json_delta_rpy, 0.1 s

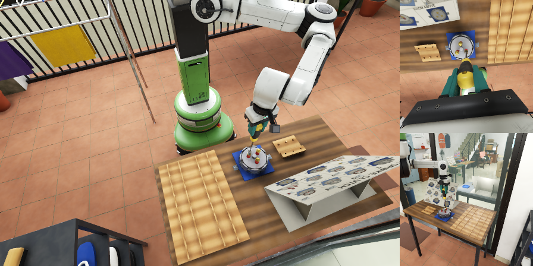R 715 52 273, -3 0 -100, 10 -100 -1, 31. Base. Camera 1072 -222 884, -55 10 -83, 28 96 -7

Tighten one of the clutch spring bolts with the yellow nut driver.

{"arm": {"position": {"x": -0.4, "y": -0.5, "z": 0.0}, "rotation": {"roll": 0.0, "pitch": -0.2, "yaw": -10.9}, "grip": 0.23}}
